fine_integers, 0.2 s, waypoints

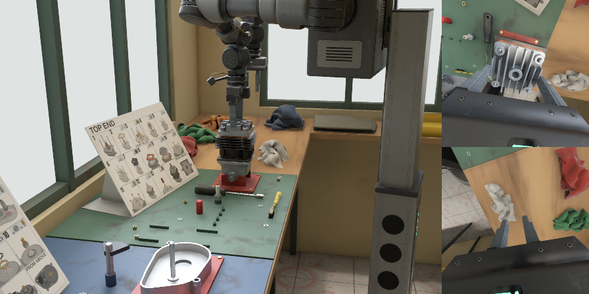R 490 -310 1090, 0 0 -100, 98 18 0, 30. L 424 -10 1035, 0 1 -100, 22 -98 -1, 99. Base. Camera -261 1545 1435, 41 -87 -28, -90 -43 -1
48988,-30953,108957,20147,24059,-18,2998,42399,-995,103457,-31163,-3390,-39,9883,0,0,0

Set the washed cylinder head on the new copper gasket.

48905,-30963,109001,20178,24049,11,2998,42360,-1024,103424,-31310,-3263,-28,9557,0,2,6
